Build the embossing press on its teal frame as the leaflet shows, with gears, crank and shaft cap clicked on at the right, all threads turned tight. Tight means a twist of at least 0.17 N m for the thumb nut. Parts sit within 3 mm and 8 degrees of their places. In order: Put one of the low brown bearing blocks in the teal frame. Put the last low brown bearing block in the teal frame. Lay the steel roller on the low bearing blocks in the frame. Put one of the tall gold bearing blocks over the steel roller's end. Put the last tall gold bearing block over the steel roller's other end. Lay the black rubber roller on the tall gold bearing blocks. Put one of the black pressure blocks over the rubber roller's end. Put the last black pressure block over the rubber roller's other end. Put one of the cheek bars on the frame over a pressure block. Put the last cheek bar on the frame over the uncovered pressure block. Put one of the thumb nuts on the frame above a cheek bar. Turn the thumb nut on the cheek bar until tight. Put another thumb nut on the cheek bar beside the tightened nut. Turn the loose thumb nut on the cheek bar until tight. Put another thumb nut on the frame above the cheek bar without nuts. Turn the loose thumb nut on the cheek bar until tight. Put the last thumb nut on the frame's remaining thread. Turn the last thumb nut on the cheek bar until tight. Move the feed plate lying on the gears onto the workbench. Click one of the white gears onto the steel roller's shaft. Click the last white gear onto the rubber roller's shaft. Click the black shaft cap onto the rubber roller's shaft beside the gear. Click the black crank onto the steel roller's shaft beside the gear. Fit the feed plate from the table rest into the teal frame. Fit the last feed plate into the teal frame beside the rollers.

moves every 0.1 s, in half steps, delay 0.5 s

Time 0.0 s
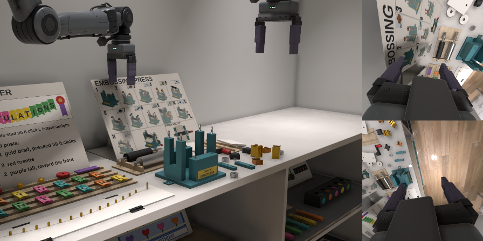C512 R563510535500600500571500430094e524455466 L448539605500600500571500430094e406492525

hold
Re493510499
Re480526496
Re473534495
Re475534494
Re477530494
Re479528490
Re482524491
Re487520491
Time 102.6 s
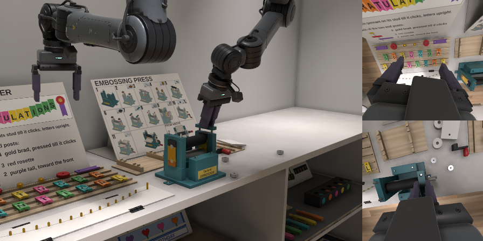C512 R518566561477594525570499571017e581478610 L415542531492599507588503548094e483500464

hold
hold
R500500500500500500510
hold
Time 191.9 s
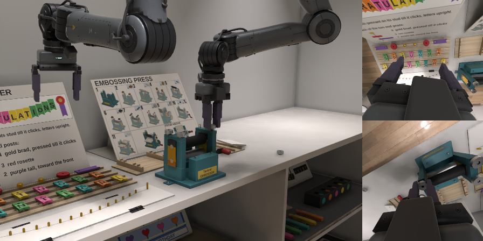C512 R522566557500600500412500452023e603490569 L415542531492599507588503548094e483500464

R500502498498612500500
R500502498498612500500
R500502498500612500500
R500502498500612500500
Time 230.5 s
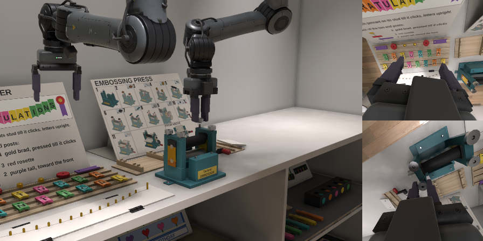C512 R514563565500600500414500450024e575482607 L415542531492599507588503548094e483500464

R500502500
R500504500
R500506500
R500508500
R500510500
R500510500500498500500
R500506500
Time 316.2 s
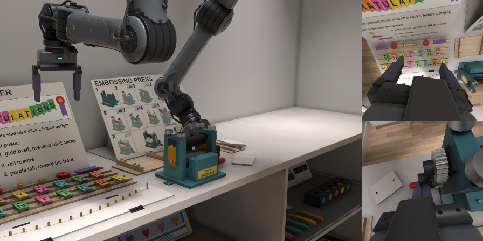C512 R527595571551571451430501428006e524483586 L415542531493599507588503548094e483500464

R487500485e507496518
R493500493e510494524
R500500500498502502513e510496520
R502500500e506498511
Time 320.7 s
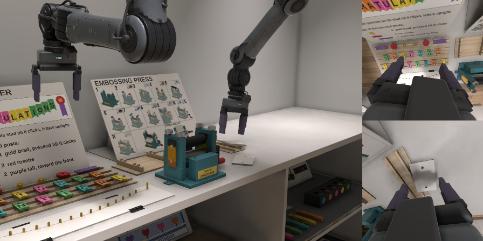C512 R547591643489599489585515550082e591466618 L415542531492599507588503548094e483500464

Re509526475
Re509528473
Re507526473
Re506528471
Re504528470
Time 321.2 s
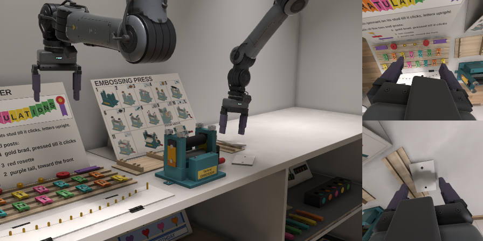C512 R547591643489599489585515550082e592467617 L415542531492599507588503548094e483500464

Re500528469
Re498528467
Re496530467
Re494530466
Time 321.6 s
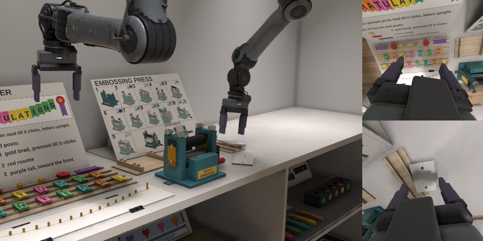C512 R547591643489599489585515550082e593471613 L415542531493599507588503548094e483500464

Re490528466
Re488528465
R500500500e484528464
Re482526464
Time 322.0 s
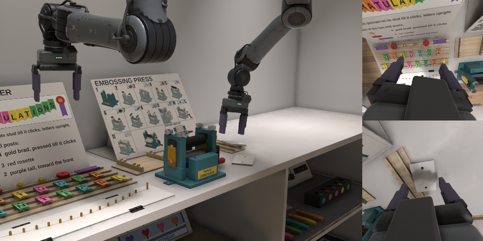C512 R547591643489599489585515550082e593479604 L415542531492599507588503548094e483500464

Re480526464
Re479526463
Re477524463
Re472522464
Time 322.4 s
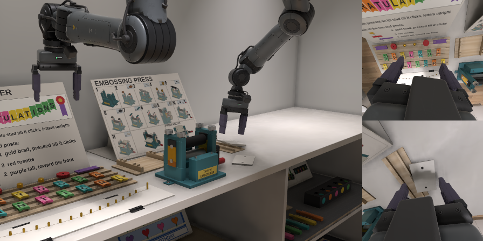C512 R547591643489599489585515550082e590486596 L415542531492599507588503548094e483500464

Re470522464
Re470520464
Re468518465
Re468516467
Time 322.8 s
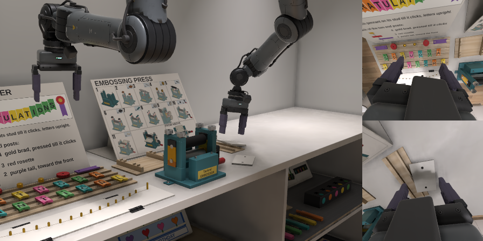C512 R547591643489599489585515550082e587490590 L415542531492599507588503548094e483500464

hold
hold
hold
hold
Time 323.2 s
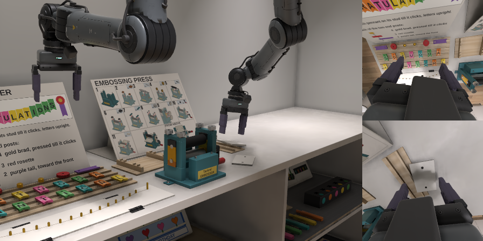C512 R547591643489599489585515550082e579496580 L415542531492599507588503548094e483500464

R500502500
R502510500
R502520502
R502530502
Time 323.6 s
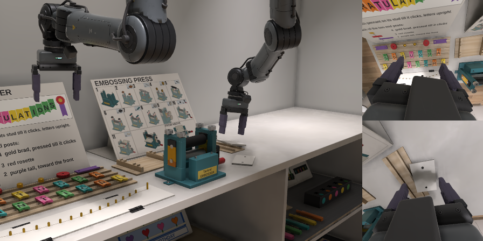C512 R547591643489599489585515550082e576497578 L415542531493599507588503548094e483500464

R502536500
R502530500
R500518500
R500508500
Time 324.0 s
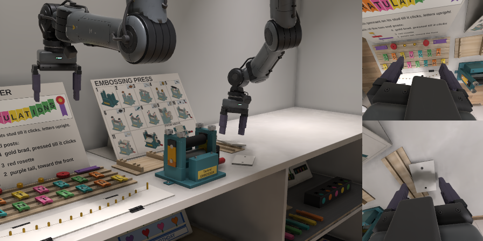C512 R547593643489599489585515550082e577496579 L415542531492599507588503548094e483500464

hold
hold
R500500500500500500460
R500500500500500500460
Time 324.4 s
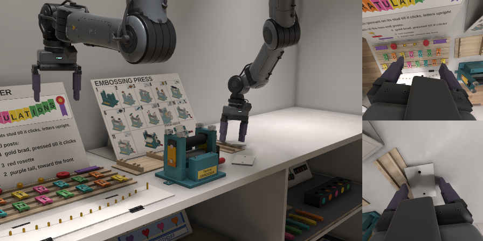C512 R547599644489599489585515550082e576495583 L415542531492599507588503548094e483500464

R500500500500500500460
R500500500500500500460
R500500500500500498490
R500500500500500498490
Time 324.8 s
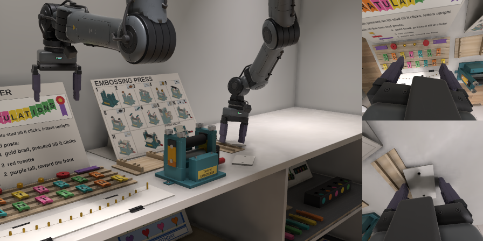C512 R548600644489599489585515550082e576495583 L415542531492599507588503548094e483500464

R500500500500500500490
hold
hold
hold
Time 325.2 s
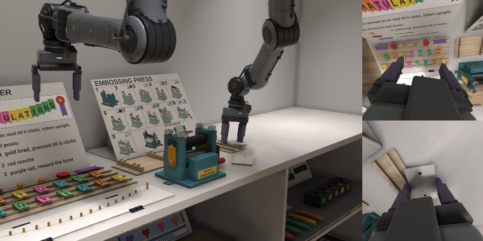C512 R548600644490599489585514550067e576495583 L415542531492599507588503548094e483500464

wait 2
Re490504488
Re478510475
Re471512470
R498500500e469510472
Re468508474
Re468506478
